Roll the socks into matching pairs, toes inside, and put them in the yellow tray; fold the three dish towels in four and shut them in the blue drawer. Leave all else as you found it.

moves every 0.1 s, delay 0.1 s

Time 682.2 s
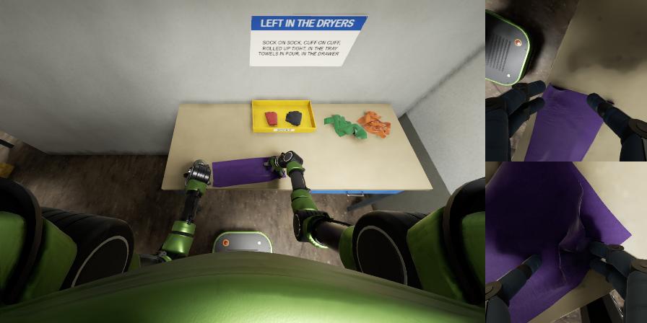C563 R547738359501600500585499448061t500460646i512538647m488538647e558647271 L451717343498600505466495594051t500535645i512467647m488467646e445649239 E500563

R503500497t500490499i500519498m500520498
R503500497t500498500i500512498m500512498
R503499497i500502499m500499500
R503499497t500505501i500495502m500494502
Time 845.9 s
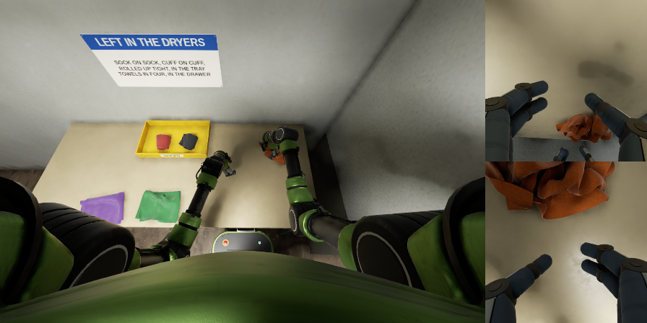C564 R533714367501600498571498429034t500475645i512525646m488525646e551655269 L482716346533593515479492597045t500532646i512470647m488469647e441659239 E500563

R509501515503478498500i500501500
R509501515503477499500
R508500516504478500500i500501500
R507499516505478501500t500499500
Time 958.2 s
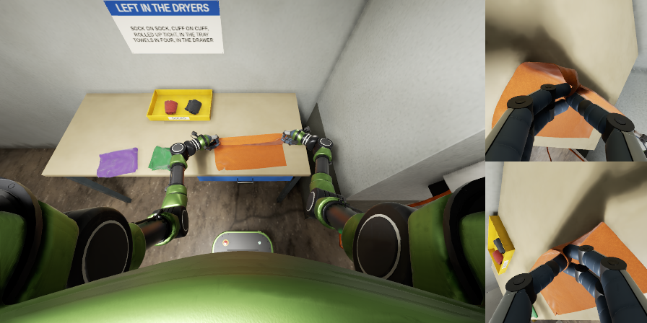C563 R561707398457575550559566454000t500497645i512505647m488501647e570645285 L465707390545575549561435544000t500509645i512497646m488497646e442650273 E500563

R497501522505514505500 L497501525505489495500
R497503523505513505500 L497503526504490496500
R497505523505512505500 L497506525504491496500
R498507523504512504500 L497507525504491496500
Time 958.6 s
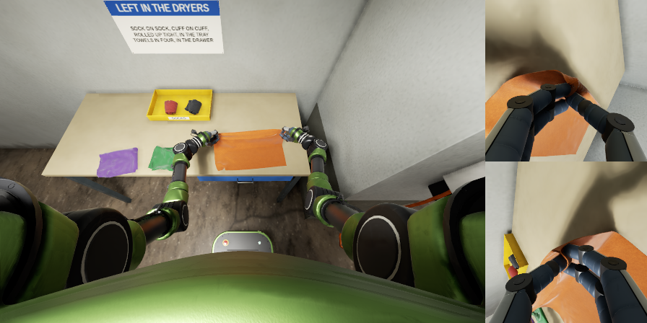C563 R560708405461569560548571449000t500497645i512506647m488501647e569645287 L464708398542570557552429548000t500509645i512497646m488497646e442649277 E500563

R498510522504511504500 L497509524504491496500
R498510520503510504500 L497510522504492496500
R499509517503509503500 L498509518503493497500
R499507513502507502500 L498508514502494497500
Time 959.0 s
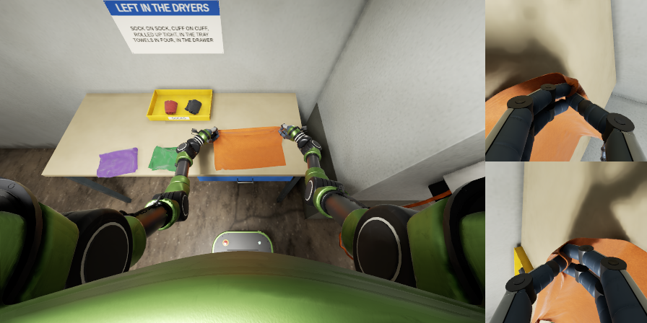C563 R560711412465565567539576447000t500497645i512506647m488501647e569641294 L463711406540566564545425549000t500509645i512497646m488497646e442646285 E500563

R500504508501505501500 L499504509
R500502503 L499502504
hold
hold
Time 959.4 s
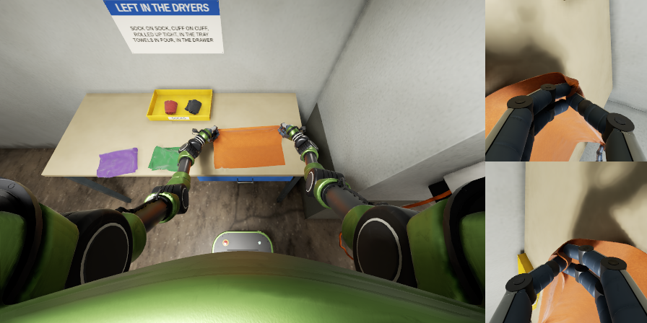C563 R560713415467564570535577446000t500497645i512506647m488501647e569637300 L463713409539564566541424550000t500509645i512497646m488497646e442644290 E500563

hold
hold
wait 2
R500497498
hold
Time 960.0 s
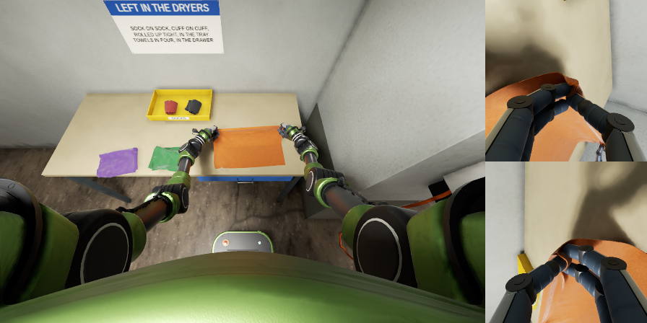C563 R560713415467564570535577446000t500497645i512506647m488501647e569637301 L463713409539564566541424550000t500509645i512497646m488497646e442644290 E500563

hold
hold
hold
hold
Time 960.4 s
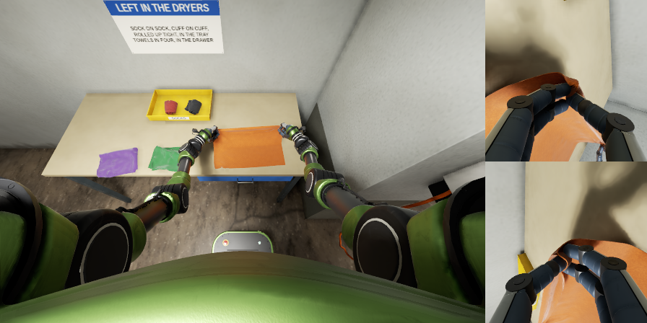C563 R560713415467564570535577446000t500497645i512506647m488501647e569637300 L463713409539564566541424550000t500509645i512497646m488497646e442644290 E500563

R500498495500499500500 L500498496
R500497491499498499500 L500497492499501501500
R501496485498496499500 L500496487498502501500
R501494482497494498500 L500495482497503502500
R502495478497492498500 L500495479497504502500
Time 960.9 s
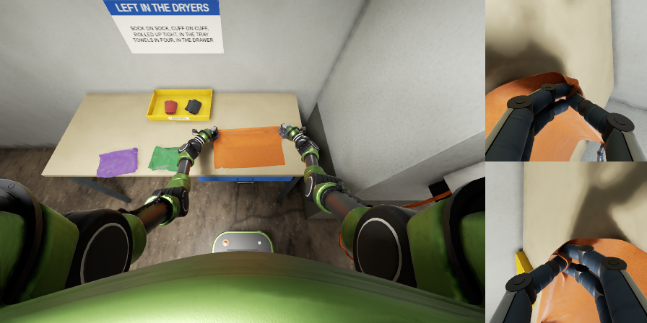C563 R560712413466565568537576446000t500497645i512506647m488501647e569639297 L463712407539565565542425550000t500509645i512497646m488497646e442645288 E500563

R502495477496491498500 L501496477496504502500
R502497476496491498500 L501497477496505502500
R501498476495491497500 L501498477496505502500
R502499476495491497500 L501499477496505502500
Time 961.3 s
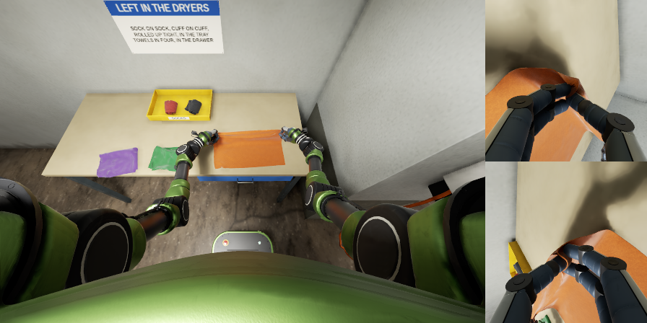C563 R560711406462568562544573447000t500497645i512505647m488501647e569643290 L463711401540569560546428551000t500509645i512497646m488497646e442648281 E500563

R502499476495490497500 L501499477495506502500
R502501477495489497500 L501501477495507503500
R502503477495489496500 L501503478495508503500
R502506478495488496500 L501507478494509504500
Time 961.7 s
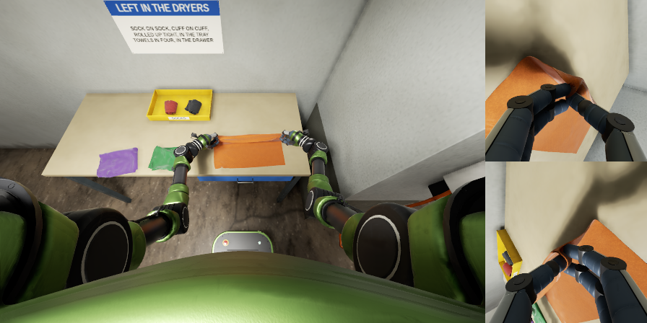C563 R561711399458573554552568448000t500497645i512505647m488501647e569645286 L464712394542573554552432552000t500509645i512497646m488497646e443650275 E500563

R501508478494488496500 L501509478494509504500
R502510478494488496500 L501511478494509504500
R502511479494489496500 L502512479494509504500
R502512479495488495500 L502512480494510504500
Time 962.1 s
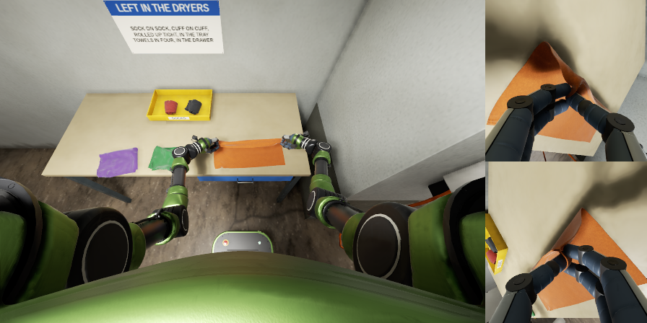C563 R561714392455578544561563452000t500497645i512505647m488501647e570645285 L464715387543578546559437550000t500509645i512497646m488497646e442650273 E500563

R502513480495488496500 L502512480494510504500
R502513481495488496500 L501513481495509503500
R502514482495488497500 L501514481495509503500
R501515482495488497500 L501516482495509503500
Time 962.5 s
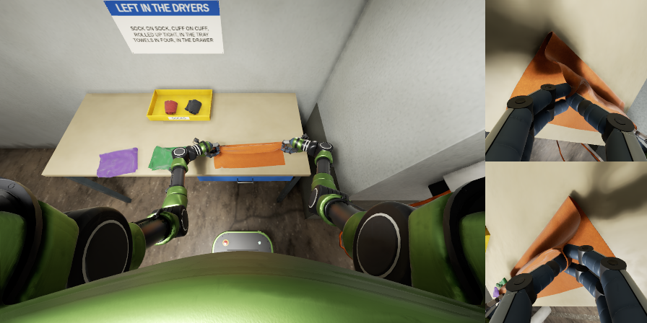C563 R562719386453582534569558457000t500497645i512505647m488501647e572644287 L465719381544582537567443548000t500509645i512497646m488497646e442650273 E500563

R501516483495488497500 L501516483495509503500
R501517484495489497500 L501517485495509503500
R501517485496490496500 L501517486496508503500
R501517486497491496500 L501517487497507503500
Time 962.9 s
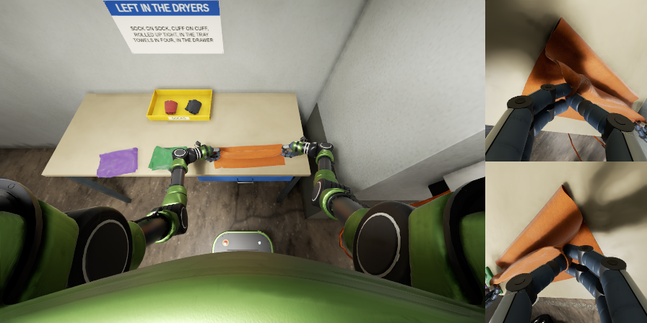C563 R562724381452585524576553463000t500498645i512505647m488501647e574641292 L465724376545585528573447544000t500509645i512497646m488497646e442650275 E500563

R500516487498493496500 L501517488497506503500
R500514490498495496500 L501515490498505503500
R500511492498496497500 L501512493498503503500
R500507494 L500507495499502502500
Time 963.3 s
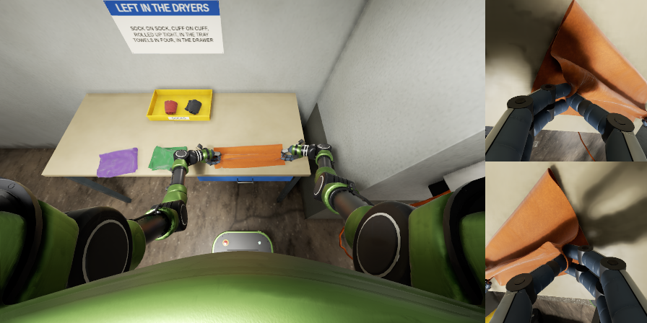C563 R563729377454587519581549467000t500498645i512505647m488501647e576638296 L466730372544587523577451541000t500509645i512497646m488497646e441649277 E500563

L500503497
hold
hold
hold
hold
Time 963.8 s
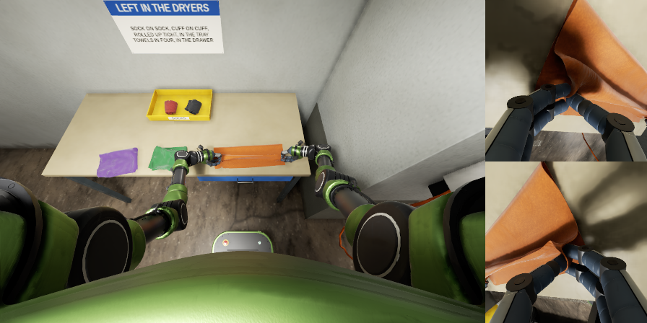C563 R563731377455588517582548468000t500498645i512505647m488502647e577637298 L466731371543588521578452540000t500509645i512497646m488497646e441649277 E500563

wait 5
R499496501501502500500 L499496501501498499500
R499493504502504501500 L499493504502497499500
R498488507504508503500 L499489507503494497500
R498485510505510504500 L498486511505492497500
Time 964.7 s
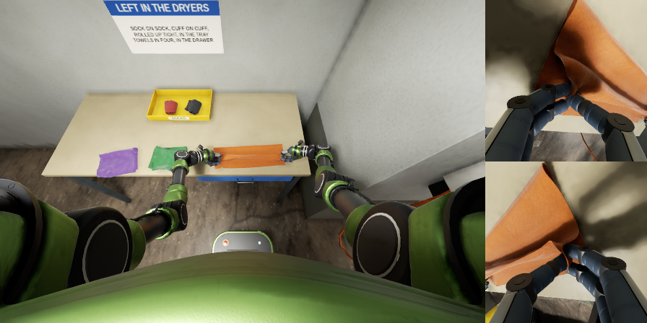C563 R563730377455588518581548467000t500498645i512505647m488502647e576638297 L465731372543587522577451541000t500509645i512497646m488497646e441649277 E500563

R498483513505513505500 L498484513506490496500
R498484516506514505500 L498484515506489495500
R498486517506515506500 L498486517506488495500
R498489518506516506500 L497489519506488495500
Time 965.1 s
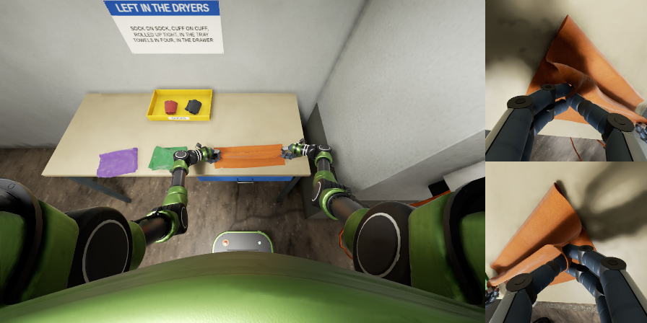C563 R562726382454584528574554460000t500498645i512505647m488502647e574642291 L465726376544584531571446545000t500509645i512497646m488497646e442650274 E500563

R497492519505517506500 L497492520506488495500
R497494520505518505500 L497495521505489495500
R497496520505518505500 L498496521504490495500
R498497521505518505500 L498497522504490496500
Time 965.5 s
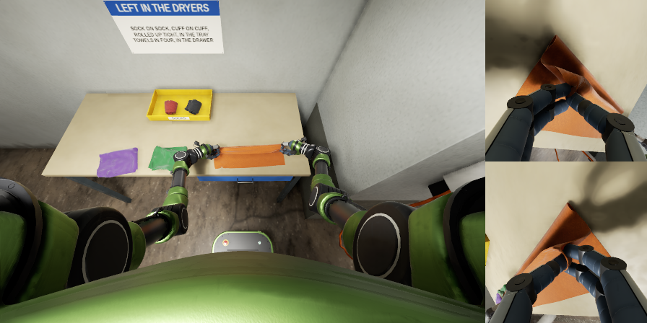C563 R561723388455580540563560451000t500498645i512506647m488502647e572644288 L464723383544580541562440550000t500509645i512497646m488497646e442650275 E500563

R498497521505517505500 L498497522504490496500
R498498520505516505500 L498498521504490496500
R498498517504514504500 L499498518503492497500
R498499513503511503500 L499499514502494498500
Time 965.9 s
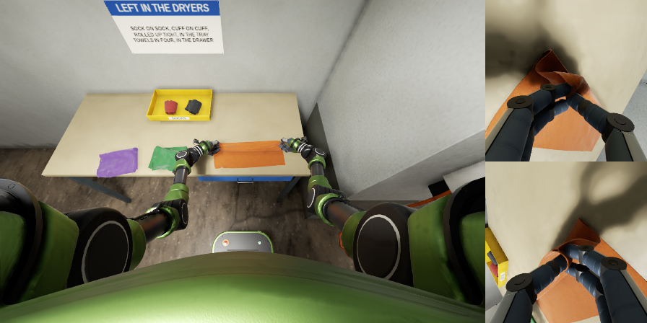C563 R561722395459575552550566444000t500498645i512506647m488502647e570644288 L464723390543576549554435554000t500508644i512497646m488497646e442649279 E500563

R499499508502508502500 L499499509502496499500
hold
hold
hold
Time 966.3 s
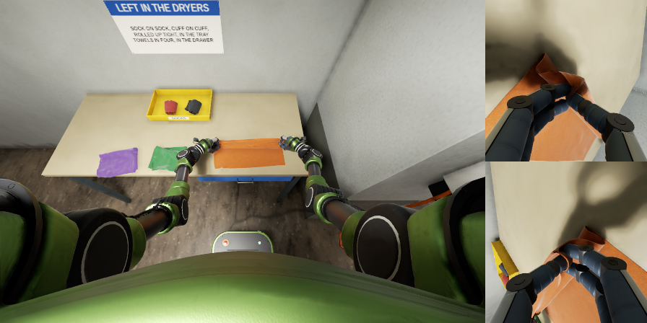C563 R561722399462572558543569441000t500498645i512506647m488502647e569644288 L464723394541574553550433555000t500508644i512497646m488497646e442648281 E500563

hold
hold
B507500500
B519501500
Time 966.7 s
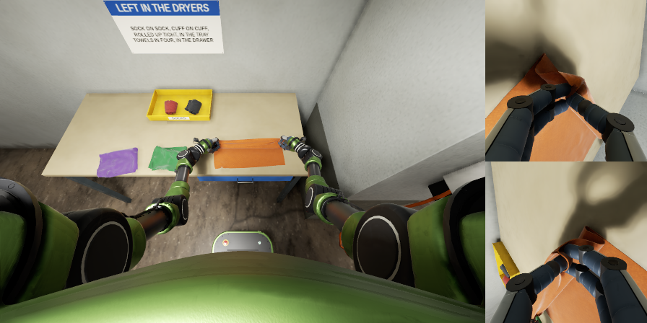C563 R561722399463572558542569441000t500498645i512506647m488502647e569644289 L464723394541574553550433555000t500508644i512497646m488497646e442648282 E500563

B533502500
L500502505499500500500 B541503500
B542503500
L499501503 B537502500
